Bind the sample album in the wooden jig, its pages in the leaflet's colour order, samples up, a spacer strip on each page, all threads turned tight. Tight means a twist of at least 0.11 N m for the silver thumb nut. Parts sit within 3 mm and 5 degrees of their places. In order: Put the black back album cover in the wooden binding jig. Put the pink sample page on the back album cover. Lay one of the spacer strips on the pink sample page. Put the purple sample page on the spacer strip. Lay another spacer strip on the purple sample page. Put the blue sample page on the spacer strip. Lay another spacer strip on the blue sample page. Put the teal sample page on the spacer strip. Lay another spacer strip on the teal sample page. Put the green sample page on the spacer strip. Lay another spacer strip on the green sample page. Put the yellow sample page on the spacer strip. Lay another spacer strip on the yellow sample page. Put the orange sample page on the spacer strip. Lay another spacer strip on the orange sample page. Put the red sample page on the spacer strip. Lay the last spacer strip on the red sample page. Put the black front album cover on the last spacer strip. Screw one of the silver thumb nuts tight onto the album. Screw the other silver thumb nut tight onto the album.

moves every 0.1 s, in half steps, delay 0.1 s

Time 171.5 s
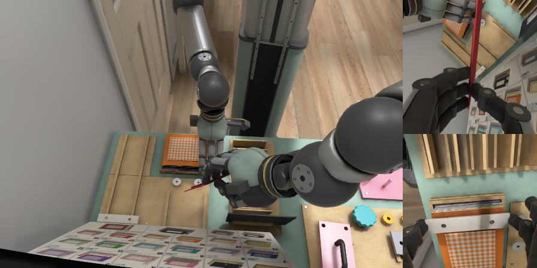C554 R501682367500600500494500400104t500435645i523578645m500557647r477578645e484622456 L502625313451579537529555422000t500508644i523494646m500494646r477494646e601548323

R500512503
R500514500t500514502m500478501
R500510500
hold
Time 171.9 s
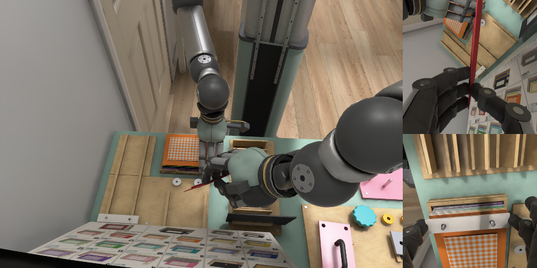C554 R500685367499600500494500400104t500435645i523578645m500557647r477578645e484622456 L502625313451579537529555422000t500508644i523494646m500494646r477494646e601548323

hold
Rm500483501
R500498503t500511503m500486502r500499501
Rt500502503i500498501m500496503r500498502
